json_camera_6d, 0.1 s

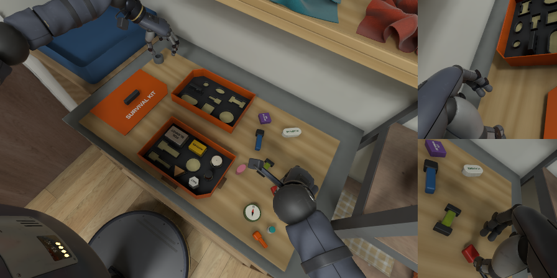R 211 136 590, -5 45 89, 73 -59 34, 33, tips 15 23 125, 24 70 126, 6 71 125, -10 40 66, -21 39 59. L -170 -326 769, -4 45 89, -99 8 -9, 56, tips 15 -11 124, 24 -82 125, 7 -82 125, -10 -40 66, -22 -40 59. Base. Camera 642, 4 -46 -89
{"right": {"position": [0.211, 0.136, 0.590], "rotation": [-0.683, -0.665, 0.302, 0.729, -0.594, 0.341], "gripper": 0.033, "thumb": [0.015, 0.023, 0.125], "index": [0.024, 0.070, 0.126], "middle": [0.006, 0.071, 0.125], "ring": [-0.010, 0.040, 0.066], "little": [-0.021, 0.039, 0.059]}, "left": {"position": [-0.170, -0.326, 0.769], "rotation": [0.110, 0.889, -0.445, -0.993, 0.080, -0.085], "gripper": 0.056, "thumb": [0.015, -0.011, 0.124], "index": [0.024, -0.082, 0.125], "middle": [0.007, -0.082, 0.125], "ring": [-0.010, -0.040, 0.066], "little": [-0.022, -0.040, 0.059]}, "base": [0.000, 0.000, 0.000]}

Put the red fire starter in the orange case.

{"right": {"position": [0.212, 0.135, 0.589], "rotation": [-0.568, -0.745, 0.349, 0.822, -0.489, 0.293], "gripper": 0.033, "thumb": [0.015, 0.023, 0.125], "index": [0.024, 0.070, 0.126], "middle": [0.006, 0.071, 0.125], "ring": [-0.010, 0.040, 0.065], "little": [-0.021, 0.040, 0.059]}, "left": {"position": [-0.170, -0.326, 0.769], "rotation": [0.110, 0.889, -0.445, -0.993, 0.080, -0.085], "gripper": 0.056, "thumb": [0.015, -0.011, 0.124], "index": [0.024, -0.082, 0.125], "middle": [0.007, -0.082, 0.125], "ring": [-0.010, -0.040, 0.066], "little": [-0.021, -0.040, 0.059]}, "base": [0.000, 0.000, 0.000]}
